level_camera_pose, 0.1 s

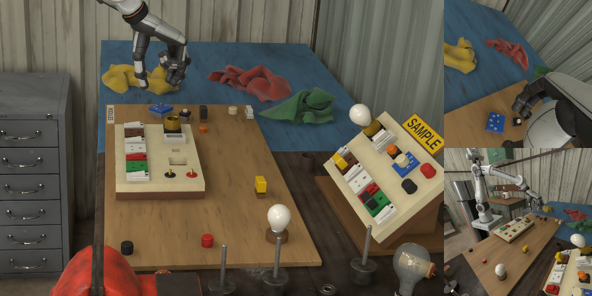R -127 633 1810, 1 100 -2, 81 1 59, 60, tips 21 26 177, 34 107 178, 9 107 178, -14 57 93, -30 56 85. Base. Camera 755, 2 41 91, 100 -6 0
R468658702501600498581501559060t500500500i500500500m500500500r500500500l500500500 B500500500

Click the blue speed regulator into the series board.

R469659707500600500569500572059t500501500
